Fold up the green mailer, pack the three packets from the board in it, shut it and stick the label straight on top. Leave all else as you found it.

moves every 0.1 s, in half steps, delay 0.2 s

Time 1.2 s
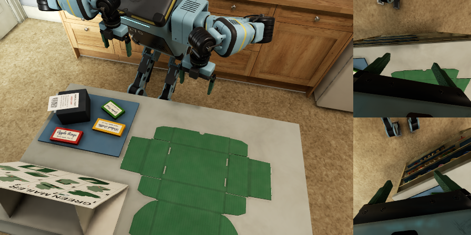C554 R444673465500600500588500453110e374632496 L527674414500600499588500453110e590635457

hold
R500494500e501502497 L500494500
R500480500e503506492 L500480500e500468509
R500464500498500501500e505500491 L500464500498500501500e498446514
R501452502e507488492 L500450500e496436515
R501450502e507480497 L501450502e497436512
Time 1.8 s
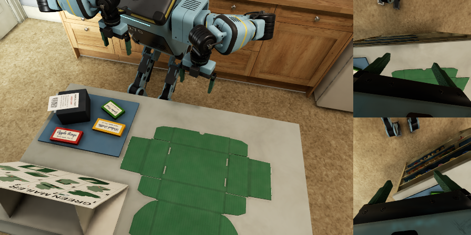C554 R444670465500600499588500453110e374632495 L527670414500600499588500453110e589632458

R500454500e506476499 L501452502e496438511
R499460498e506476499 L500458500e495442509
R500462500e504478500 L500464500e497446508
R500464500e505478502 L500466500e497444508
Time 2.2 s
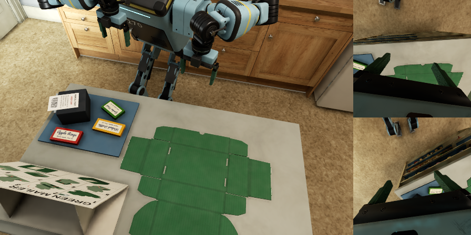C554 R445660465500600499588500453110e376628494 L528660415500600498588500453110e589618461

R499476498e504484503 L499474498e495446504
R499494498502500499500e504502498 L499492498502500499500e496466500
Re505510496
hold
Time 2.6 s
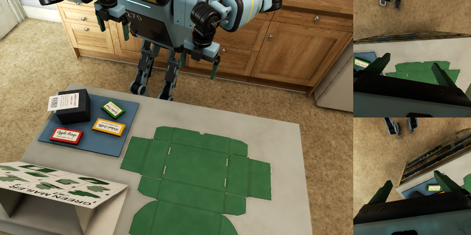C554 R444653465500600499588500453110e377624494 L527653415500600499588500453110e588606462

hold
hold
hold
B500502501
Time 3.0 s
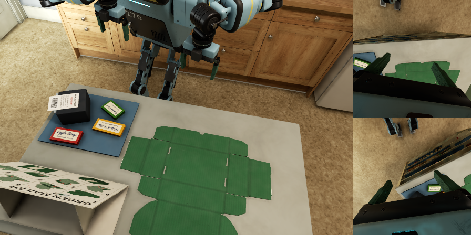C554 R444653465500600500588500453110e377625494 L527653414500600499588500453110e588605462

B500505502
B500508504
B499511505
B499515507
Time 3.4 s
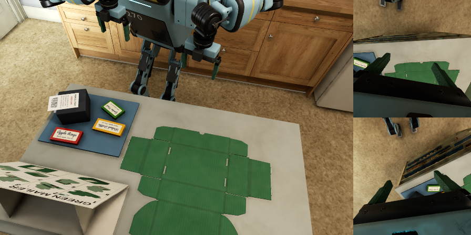C554 R446653464500600499588500453110e378625493 L529653414500600499588499453110e589605462

B499518508
B500521510
B499524511
B499527512
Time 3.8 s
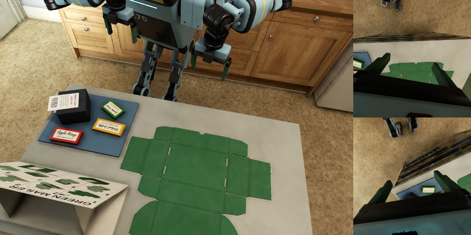C554 R453653461500600499589500455110e385625489 L537653413500600499589499455110e596604462

B499529513
B499531515
B498533515
R500500500 B498535516
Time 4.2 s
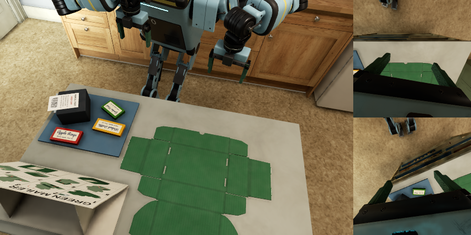C554 R467653455500600499591500458110e398625480 L552653410500600499591500458110e610605461

B498536517
B498537517
B499538517
B499538517
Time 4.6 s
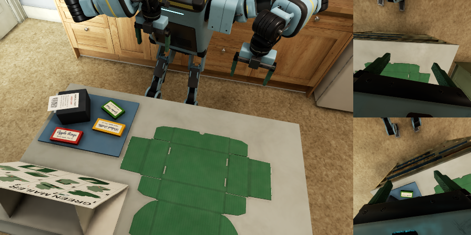C554 R488653448500600499593500463110e415625470 L576653407500600499593500463110e628605461

B498538518
L500500500 B498538518
B498537517
B498536516
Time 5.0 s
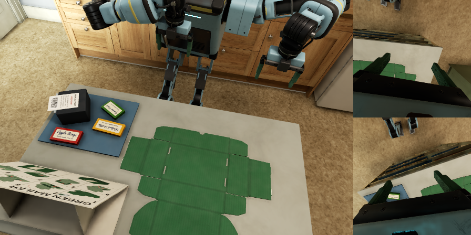C554 R509653441500600500595500468110e435625459 L599653405500600499595500469110e648605462

B498535516
B499534516
B499532515
B499530514
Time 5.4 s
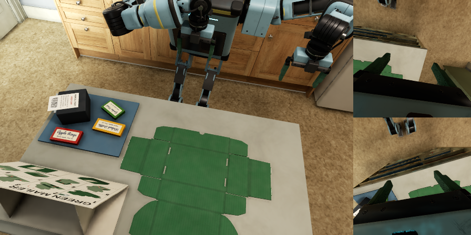C554 R526653436500600500596500473110e454625450 L618653405500600499596500473110e667605465

B499527513
B499525511
B499522510
B499519509
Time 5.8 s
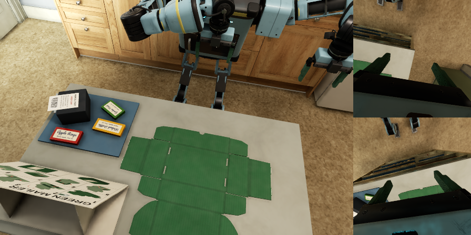C554 R545653432500600500597500477110e471625443 L639653405500600499597500478110e683605467

B499516508
B499513506
B500509504
B500506502
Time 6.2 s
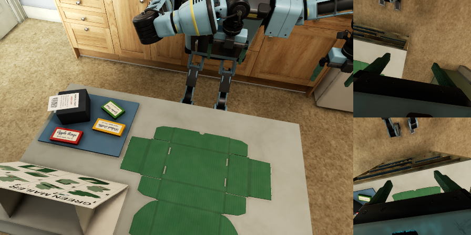C554 R556653431500600500598500480110e482625440 L650653406500600499598500480110e693605469

hold
hold
hold
hold
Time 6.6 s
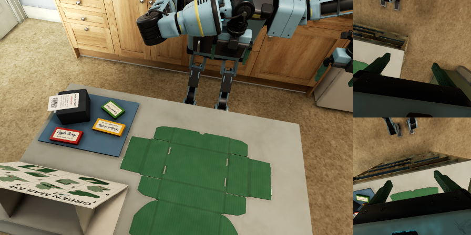C554 R558653430500600500598500480110e485625438 L653653406500600499598500481110e696605470

L502502499
L506502499499498503500
L508502498497494504500
L512502497495492504500
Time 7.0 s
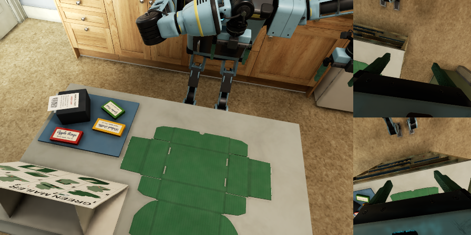C554 R558653430500600500598500480110e485625438 L653653406500600499598500481110e696605470

L513506496496492506500e512518512
L517508494495490507500e513520514
L517508494494488510500e516528515
L517512494494486512500e518536514
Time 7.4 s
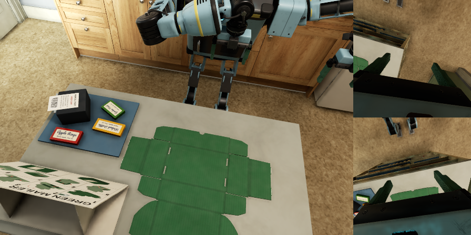C554 R558653431500600500598500480110e485625438 L655654405496600496599504487110e698608471

L515516490494486512500e517540512
L512518488493486512500e515544508
L509520487494486514500
L506520484494488514500
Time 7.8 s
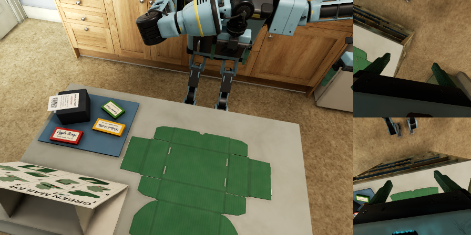C554 R558653431500600500598500481110e485625438 L659657404488599491599512497110e702616475

L497524479494488516500
L488524475494490516500e507556492
L480524472495492518500e504560485
L469524468494492519500e499562474
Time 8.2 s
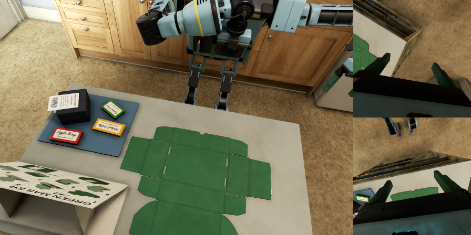C554 R558653431500600499598500480110e485625438 L659662399477596484597524505110e705628475

L459520466493494517500e494562470
L449518465494498514500e487556460
L439512461494500514500e481546451
L430508461495502513500e476542445
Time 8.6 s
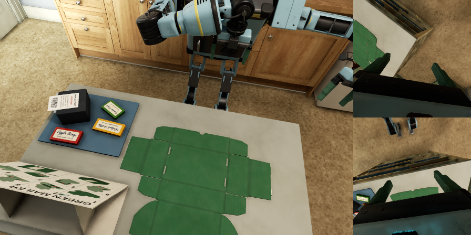C554 R558653431500600499598500480110e485625439 L653666393466592479593536509110e705641470

L425502461494504510500e473530444
L420498463495506507500e466526439
L418496469495508503500e463516438
L418494473495508498500e461504439
